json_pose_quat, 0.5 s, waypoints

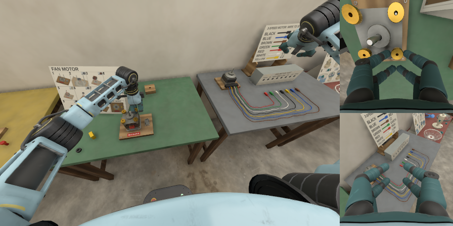R 523 -610 1239, 47 -67 -57, -82 -58 0, 28, tips 18 -22 131, 19 22 131, -19 22 131, -19 -23 131. L 565 91 941, 0 0 -100, 100 -3 0, 24, tips 19 21 131, 19 -19 131, -19 -8 127, -19 8 128. Base. Camera 128 -14 1445, 60 -10 -79, -17 -99 0
{"right": {"position": [0.523, -0.610, 1.239], "rotation": [0.213, 0.787, -0.408, 0.410], "gripper": 0.028, "thumb": [0.018, -0.022, 0.131], "index": [0.019, 0.022, 0.131], "middle": [-0.019, 0.022, 0.131], "ring": [-0.019, -0.023, 0.131]}, "left": {"position": [0.565, 0.091, 0.941], "rotation": [0.001, 0.719, 0.695, 0.001], "gripper": 0.024, "thumb": [0.019, 0.021, 0.131], "index": [0.019, -0.019, 0.131], "middle": [-0.019, -0.008, 0.127], "ring": [-0.019, 0.008, 0.128]}, "base": [0.000, 0.000, 0.000]}

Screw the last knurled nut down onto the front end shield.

{"right": {"position": [0.523, -0.609, 1.239], "middle": [-0.019, 0.023, 0.131], "ring": [-0.019, -0.022, 0.131]}, "left": {"position": [0.584, 0.106, 0.940], "rotation": [-0.002, 0.126, 0.992, 0.001], "gripper": 0.027, "thumb": [0.019, 0.022, 0.131], "index": [0.019, -0.021, 0.131], "middle": [-0.019, -0.019, 0.130], "ring": [-0.019, 0.020, 0.130]}}
